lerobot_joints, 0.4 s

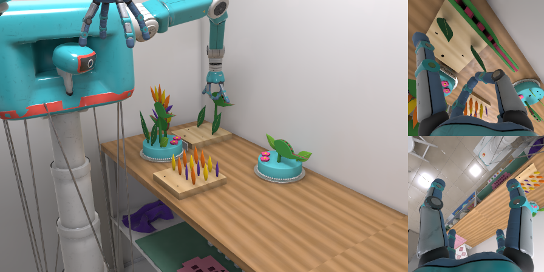R joints 105 18 -50 69 97 -115 -12, 419 21 604, 0 0 -100, 0 100 0, 126, tips 0 -73 123, 72 0 123, 0 72 123, -72 0 123. L joints -34 103 -89 81 54 41 -57, -165 712 208, 2 -1 -100, 0 100 -1, 0, tips 0 6 119, 92 0 112, 0 -5 118, -92 0 113. Torso joints 680. Base. Camera 1276 -336 738, -77 52 -37, 57 82 -1
{"right_j1.pos": 105.1, "right_j2.pos": 17.5, "right_j3.pos": -50.2, "right_j4.pos": 69.4, "right_j5.pos": 96.9, "right_j6.pos": -115.4, "right_j7.pos": -12.0, "right_grip.pos": 100, "right_thumb_x.pos": 0.0, "right_thumb_y.pos": -72.6, "right_thumb_z.pos": 123.2, "right_index_x.pos": 72.4, "right_index_y.pos": 0.0, "right_index_z.pos": 123.3, "right_middle_x.pos": 0.0, "right_middle_y.pos": 72.4, "right_middle_z.pos": 123.3, "right_ring_x.pos": -72.4, "right_ring_y.pos": 0.0, "right_ring_z.pos": 123.3, "left_j1.pos": -33.9, "left_j2.pos": 103.5, "left_j3.pos": -88.5, "left_j4.pos": 80.7, "left_j5.pos": 54.0, "left_j6.pos": 40.9, "left_j7.pos": -57.4, "left_grip.pos": 0, "left_thumb_x.pos": 0.0, "left_thumb_y.pos": 6.4, "left_thumb_z.pos": 119.3, "left_index_x.pos": 91.8, "left_index_y.pos": 0.0, "left_index_z.pos": 112.4, "left_middle_x.pos": 0.0, "left_middle_y.pos": -4.7, "left_middle_z.pos": 118.0, "left_ring_x.pos": -91.5, "left_ring_y.pos": 0.0, "left_ring_z.pos": 112.6, "t1.pos": 679.9, "forward.pos": 0.0, "left.pos": 0.0, "turn_left.pos": 0.0}

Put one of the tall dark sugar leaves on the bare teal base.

{"right_j1.pos": 105.1, "right_j2.pos": 17.5, "right_j3.pos": -50.3, "right_j4.pos": 69.3, "right_j5.pos": 96.8, "right_j6.pos": -115.4, "right_j7.pos": -12.1, "right_grip.pos": 100, "right_thumb_x.pos": 0.0, "right_thumb_y.pos": -72.5, "right_thumb_z.pos": 123.2, "right_index_x.pos": 72.3, "right_index_y.pos": 0.0, "right_index_z.pos": 123.3, "right_middle_x.pos": 0.0, "right_middle_y.pos": 72.3, "right_middle_z.pos": 123.3, "right_ring_x.pos": -72.3, "right_ring_y.pos": 0.0, "right_ring_z.pos": 123.3, "left_j1.pos": -42.6, "left_j2.pos": 90.9, "left_j3.pos": -90.7, "left_j4.pos": 65.6, "left_j5.pos": 60.3, "left_j6.pos": 51.5, "left_j7.pos": -63.0, "left_grip.pos": 10, "left_thumb_x.pos": 0.0, "left_thumb_y.pos": 13.6, "left_thumb_z.pos": 123.4, "left_index_x.pos": 95.4, "left_index_y.pos": 0.0, "left_index_z.pos": 109.3, "left_middle_x.pos": 0.0, "left_middle_y.pos": -12.9, "left_middle_z.pos": 123.2, "left_ring_x.pos": -95.7, "left_ring_y.pos": 0.0, "left_ring_z.pos": 109.0, "t1.pos": 679.9, "forward.pos": -0.3, "left.pos": 0.0, "turn_left.pos": 0.0}
